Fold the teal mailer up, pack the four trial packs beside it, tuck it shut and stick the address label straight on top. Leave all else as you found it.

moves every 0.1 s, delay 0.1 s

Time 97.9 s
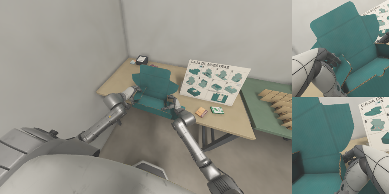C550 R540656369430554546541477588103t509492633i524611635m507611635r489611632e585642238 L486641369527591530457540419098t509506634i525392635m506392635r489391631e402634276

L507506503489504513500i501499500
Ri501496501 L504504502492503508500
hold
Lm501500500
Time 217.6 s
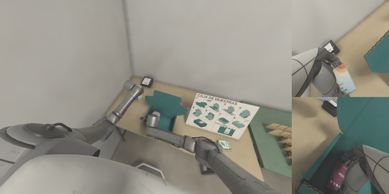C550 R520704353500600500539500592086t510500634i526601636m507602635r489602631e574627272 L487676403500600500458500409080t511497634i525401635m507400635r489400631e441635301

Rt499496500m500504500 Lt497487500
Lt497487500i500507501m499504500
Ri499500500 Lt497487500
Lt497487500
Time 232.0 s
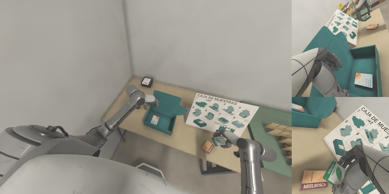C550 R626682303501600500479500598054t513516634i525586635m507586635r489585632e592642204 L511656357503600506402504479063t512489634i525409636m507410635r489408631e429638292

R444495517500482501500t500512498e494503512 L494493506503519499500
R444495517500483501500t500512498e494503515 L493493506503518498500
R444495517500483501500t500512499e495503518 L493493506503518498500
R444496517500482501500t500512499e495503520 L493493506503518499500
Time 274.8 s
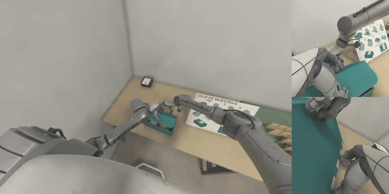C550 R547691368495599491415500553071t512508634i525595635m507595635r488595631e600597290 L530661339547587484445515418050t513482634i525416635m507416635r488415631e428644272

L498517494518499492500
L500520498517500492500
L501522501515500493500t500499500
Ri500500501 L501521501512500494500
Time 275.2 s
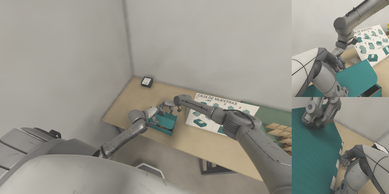C550 R547691368495599491415500553071t512508634i525595635m507595635r488595631e600597291 L530668340555584501447536423051t513483634i525416635m507416635r488415631e426645260

L500519498511500495500
Rt500499500 L498517495511500495500t500498500
L497517493512499495500
L497517493513499494500
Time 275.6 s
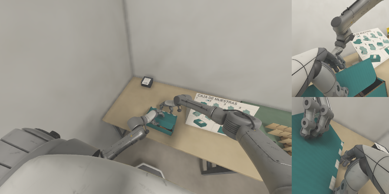C550 R547691368495599491415500553071t511507634i525595636m507595635r488595631e600597291 L529676338560578514450551430050t513483634i525416635m507416635r488415631e425646252

L498516494513500494500
Rt500503500m500499500 L499510496509500496500t500498500
Rt500507500i500498500m500498500
Rt500510500i500496500m500497500
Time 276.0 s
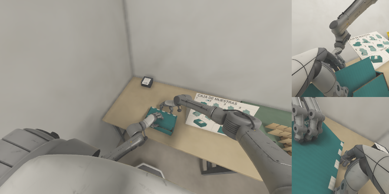C550 R547691368495599491415500553069t512509634i525595636m507594635r488595631e600597291 L529680337564573524453562437050t513482634i525416635m507416635r488415631e425645248

Rt500508500
Rt500502500m499500500 L500501499m500501501
Rt499498500i500499500m500501500 L496502493503498501500
R499497499t499497500m500502500 L493503488506496502500
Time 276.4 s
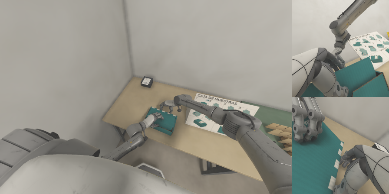C550 R547691368495599491415500553063t512514634i524592636m506592635r488595631e600597291 L528680336564573525454563437050t513482634i525416635m507415636r488415632e425645246

R500488500500499500500t499497500i500501500 L495503490503496504500
R501478501t499496500r500499500e507486504 L499502494497497506500m500503499r500501500
R501473502500499500500t499495500i500502500m500501500r501500500e510483505 L500501497493497507500r500502500
R501474500500498500500t500501500i500500499m500498500r500498500e511484503 L500501498492497507500t500501500
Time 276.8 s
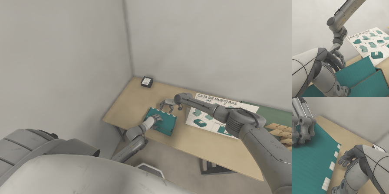C550 R547684369495599491415501552068t512509634i524593636m507594635r489595631e603592292 L527681334557578527452558434049t513481634i525416635m507414636r488415632e430646239

R503480491500498500500t501506500i500496500m500495500r500495500 L500502498493498508500m500504499
R505488481500497500500t502509500i500493500r500492500 L501502497494498508500r501502499
R506494475500497501500t500503500i500495500m500495500r500495500 L501502497494497508500m499504499
R506496474500497501500t501503500i500496500m500495500r500495500 L501503497494497508500m499504499
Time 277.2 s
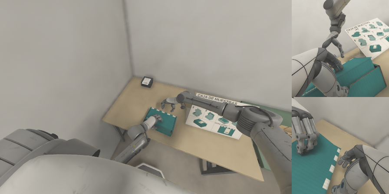C550 R549678363495600491413500549057t513516634i524588636m507589635r489588631e612588289 L527682333547586521449546427050t513482634i525416635m507415635r489417631e436646236

R506497473500497500500t500499500i501500500m500499500r500496500 L501506497495498509500r500499500
R506498473500496500500t500509499i500495500m500498500 L501507498496498509500m500504499e510502505
R506499474499496500500t500500499i500498500m500498500r500499500 L500506498497498508500e505501507
R506498474499496500500t500503500i500498500m500498500 L500506498498498506500m500504500e503501506
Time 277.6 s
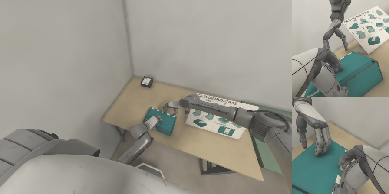C550 R552677351496600491410500543050t513519634i525584636m506585635r489584631e620587283 L526686332534592517446534423049t513482634i525416635m506416635r489416631e440647237

R506497474499497500500t500498500m500498500 L500506498499499504500e501501505
R506498473500497500500 L500506499500499503500e500501505
R506498473500497501500 L500506499e499501506
R506500475499497501500 L500505499500500502500e498501506
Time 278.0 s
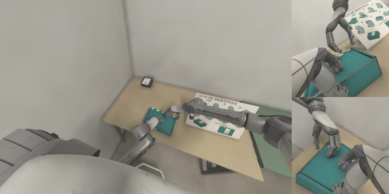C550 R555677341496600491408500540050t513518634i525584636m506584635r489585631e627585277 L526688332531594518446532422049t513482634i525416635m506417635r489416631e440647239

R503508484499498500500 L499505499e499501504
R500516494 Le500500503
R499521500
R499519501 Lm500502501
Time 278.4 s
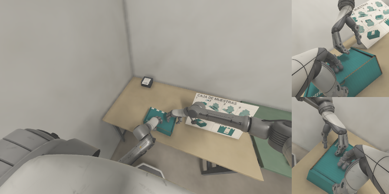C550 R556683338496599490408500538050t513518634i525584636m506584635r489585631e627588275 L526688333530594518446532423049t513482634i525416635m506417634r489416631e439647240

R499512500 L499504499
Lm500502502
Lm500502502
Rm500502501
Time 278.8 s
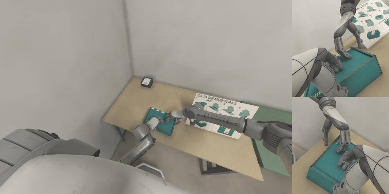C550 R556685338495599491408499538049t513518634i525584636m507582634r489585631e626590275 L526688333530594519446533423049t513482634i525416635m507417635r489416631e440647240

hold
Rm500502502
Rm500503502e500499504 L500504499e500504503
R500501499 Lm499501501e499507504
Rm500503502e502502502 Le499509504
Rm500504502e502504501 Le499510504
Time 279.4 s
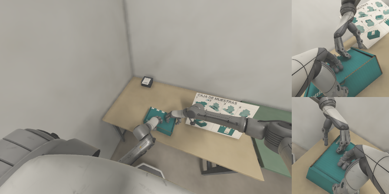C550 R556683338495600491408499538049t513518634i525584636m507582635r489585631e627588276 L527686333530594519446533423049t513482634i525416635m506417635r489416631e439647240

Re503505501 Le498513505
Re504506501 Le498515505
Rm499504502e504507501 L499503500e498517506
Re504507501 Le499518506
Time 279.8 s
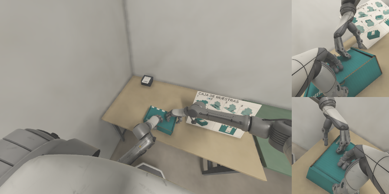C550 R556678338495600491408499538049t513518634i525584636m507583635r489585631e629585276 L527681333530594519446533423049t513482634i525416635m506417635r489416631e439648241

Re504508501 Lm500501501e499520506
Rm500505502e505508501 Le499521507
Rm500505502e504508501 Le500522507
Re504508501 Le501522507
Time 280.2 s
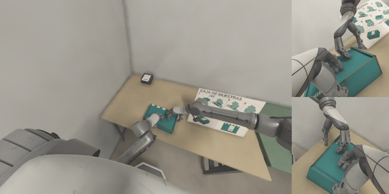C550 R556670338495600491408499538049t513518634i525584636m506583635r489585631e632580275 L526672333530594518446533422049t513482634i525416635m506416635r489416631e438648242

Re504509501 Le501522508
Re504509501 Lm500501501e502522508
Rm500506503e504509501 Le503522508
Re503509501 Le503522509
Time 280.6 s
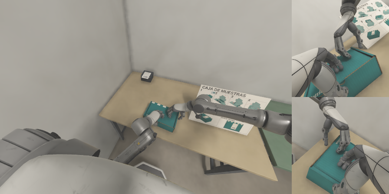C550 R556661338495600491408499538049t513518634i525584636m506583635r489585631e634575275 L526663333530594519446533422049t513482634i525416635m507416635r489416631e439649245

Re503509501 Le504522509
Re503509501 Le504522509
Rm500506502e502509501 Le505522510
Re502509501 L500504500e505522510
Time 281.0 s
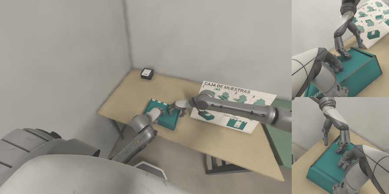C550 R556651338495600492408499538049t513518634i525584636m507583636r489585631e636569275 L526655333530594519446533422049t513482634i525416635m507416635r489416631e440649248

Rm500507502e502509501 Le506522510
Re502510501 Le507522511
R499503499m499507501e501509501 Lm499500502e507520511
Re500507502 Le506516509
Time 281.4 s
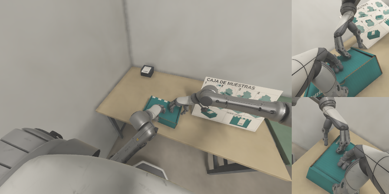C550 R556643338495600492408499538049t513518634i525584636m507583636r489585631e637564274 L526646333530594519446533422049t513482634i525416635m507416635r489416631e443649251

Re500506502 Le505512508
R499503500m500507502e499505502 Le504509506
Re499504502 L500505500e503507505
Le502505504
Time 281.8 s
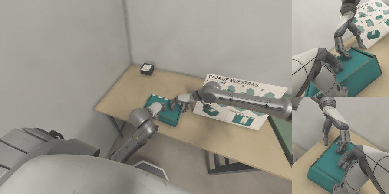C550 R556638338495600491408499538050t513518634i525584636m506584635r489585631e638561274 L526641333530594519446533422049t513482634i525416635m506416636r489416631e444648254

hold
hold
Lm500500501
R499503499
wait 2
L498492499e492500519
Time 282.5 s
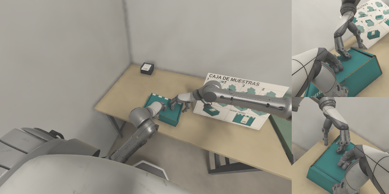C550 R556637338495599491408499538050t513518634i525584636m506584635r489585631e638560274 L526640333530594519446533422049t513482634i525416635m506416635r489416631e445648254

L495479499499500501500t500499500i500502500m500502500r499501500e484498537
L488469507504498501500t501495500i500505500m500506499r499504500e476495547
L481467515508496500500t501490499i500506500m500505499r500505500e480494539
L475467523511494500500t500499500i500501500m500502500r500500501e488495524
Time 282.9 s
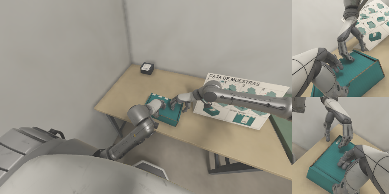C550 R556637338495599491408499538050t513518634i525584636m507584635r489585631e638560273 L523630334528593523447535422043t514479634i525420635m506420636r488418631e436646269

L473471530513494501500t500499500i500502500m500502500r500502500e495497512
L476480538512494500500t500498501i500505500m500505500r500505500
Rm500508503 L480490546509495499500i500505500r500505500
L484498550507496498500t501496500i500504500r500505500
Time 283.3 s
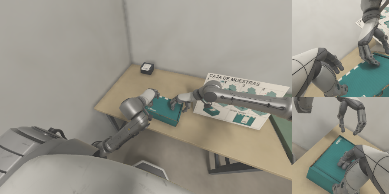C550 R556637338495599491408499538050t513518634i525584636m506584635r489585631e638560274 L513620349526588540454547425035t514475634i525424635m506424635r489422631e433645275

L486502552506496498500t500493498i500504499m500503499
L488504552506496498500t500499500i500501500m500501500
L488504552505497497500
L488505552505497497500
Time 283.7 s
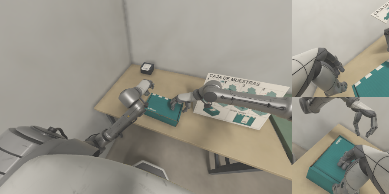C550 R556637338495600491408499538050t513518634i525584636m507583636r489585631e638560273 L507620372526584548459554427027t515471634i525427635m506427635r489426631e430642284

L488504553506497497500
Rm500509502 L488504553506496498500
L488505552505496498500
L488505552505497497500e505491522
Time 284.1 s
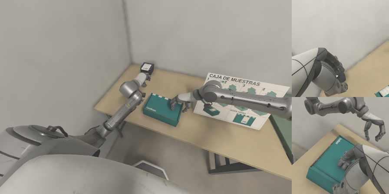C550 R556637338495600491408499538050t513518634i525584636m507583636r489585631e638560273 L503622395526580555464560429030t515473634i525427635m506427635r489426631e431638292

L488505552505497497500e506490522
L488504552506496497500e511490523
Rm499509502 L489504552506496497500e515491523
L489505552505497498500e518489524
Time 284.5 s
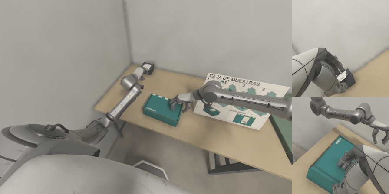C550 R556637338495600491408499538050t513518634i525584636m507583635r489585631e638560273 L498623417526575561470567432030t515473634i525427635m506427635r489426631e433634302

L489505552505497498500e521487525
L491508551505497498500
Rm500509502 L494514549505497498500
L500524544
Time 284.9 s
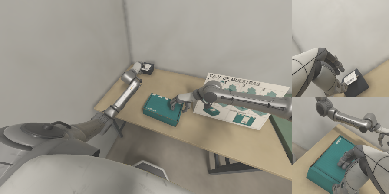C550 R556637337495600491408499538050t513518634i525584636m506584635r489585631e638560273 L493626440526570567474572435030t515473634i525427635m506427635r489426631e442628313

L506532535
L506524519
L504510505
hold
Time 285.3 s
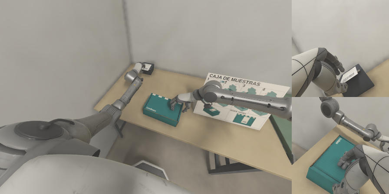C550 R556637337495599491408499538050t513518634i525584636m507584635r489585631e638560272 L495636452526568568475573436030t515473634i525427635m506427635r489426631e452623318

hold
hold
hold
hold
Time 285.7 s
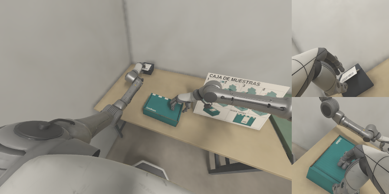C550 R556637337495600491408499538050t513518634i525584636m506584635r489585631e638560273 L495636452526568568476573436030t515473634i525427635m506427635r489426631e452623319

L499501499
hold
Rm500508502
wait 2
L502503505
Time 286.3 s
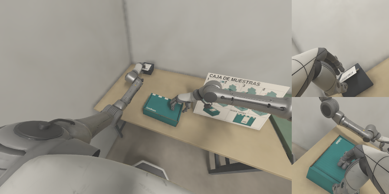C550 R556637337495600491408499538050t513518634i525584636m507584635r489585631e638560273 L495636452525568568476573436030t515473634i525427635m506427635r489426631e452623318

L504507511
L505507514500499500500
L505505514
L506503514
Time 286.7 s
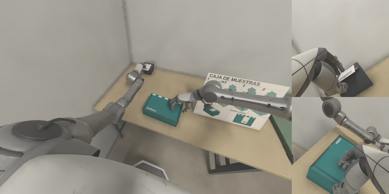C550 R556637337495600491408499538050t513518634i525584636m507584635r489585631e638560273 L497639457525568569476573436030t515473634i525427635m506427635r489426631e459618323

L505501514
L502500508
L500499502
hold
